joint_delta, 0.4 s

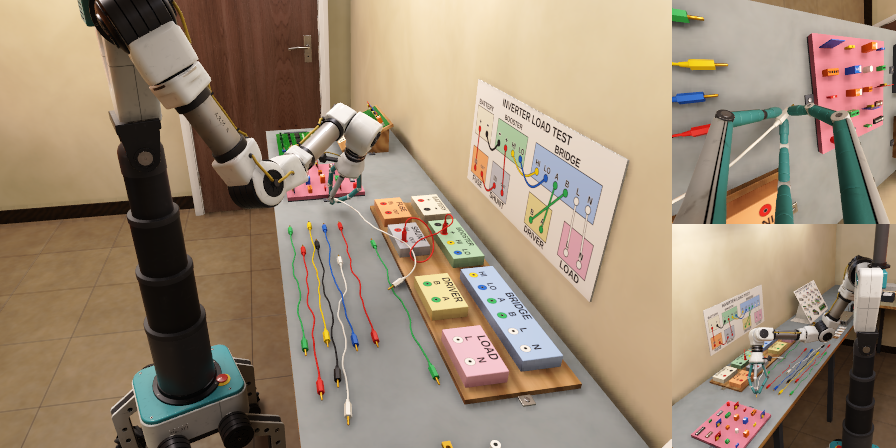R joints 23 6 -32 87 45 -89 -1, 523 52 41, -5 51 -86, 82 52 26, 10, tips 0 -10 198, 11 6 199, -10 6 198. Torso joints 524. Base. Camera -107 -1194 703, 40 79 -47, 89 -46 -2

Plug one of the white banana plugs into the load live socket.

R502497499517499486514490t500510496i486492495m514490494 B500500500
